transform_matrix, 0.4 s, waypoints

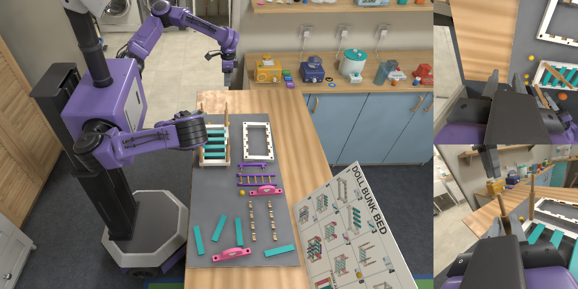R 365 151 123, 70 70 -16, 71 -71 0, 25. L 485 308 190, 0 -1 -100, -7 -100 1, 32. Base. Camera 433 -801 926, 0 69 -72, 100 -1 -1
right matrix: 0.115 0.709 0.696 0.365 0.113 -0.705 0.700 0.151 0.987 -0.002 -0.161 0.123; gripper: 0.025
left matrix: 0.998 -0.065 0.001 0.485 -0.065 -0.998 -0.011 0.308 0.001 0.010 -1.000 0.190; gripper: 0.032
base: 0.000 0.000 0.000

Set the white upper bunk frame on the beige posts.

right matrix: 0.214 0.657 0.723 0.371 0.181 -0.754 0.631 0.133 0.960 -0.004 -0.281 0.243
left matrix: 0.855 -0.519 -0.004 0.516 -0.519 -0.855 -0.005 0.219 -0.001 0.006 -1.000 0.189
